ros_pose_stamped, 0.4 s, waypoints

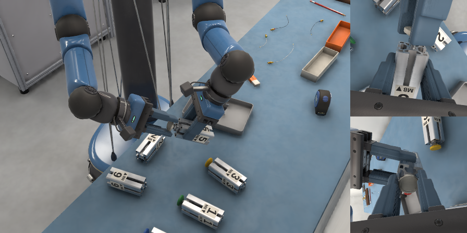R 612 43 158, 1 87 -49, 40 -46 -79, 29. L 610 91 136, 0 -50 -87, -100 -1 0, 40. Camera 1245 -43 870, -68 11 -73, 16 99 0
right_pose: {position: {x: 0.6120, y: 0.0427, z: 0.1581}, orientation: {x: -0.847, y: -0.175, z: -0.109, w: 0.491}}
right_gripper: {position: 0.0292}
left_pose: {position: {x: 0.6104, y: 0.0910, z: 0.1357}, orientation: {x: 0.685, y: -0.681, z: 0.183, w: 0.182}}
left_gripper: {position: 0.0398}

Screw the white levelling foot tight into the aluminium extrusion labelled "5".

right_pose: {position: {x: 0.6110, y: 0.0434, z: 0.1586}, orientation: {x: -0.846, y: -0.177, z: -0.113, w: 0.491}}
right_gripper: {position: 0.0352}
left_pose: {position: {x: 0.6105, y: 0.0910, z: 0.1363}, orientation: {x: 0.684, y: -0.682, z: 0.183, w: 0.182}}
left_gripper: {position: 0.0003}
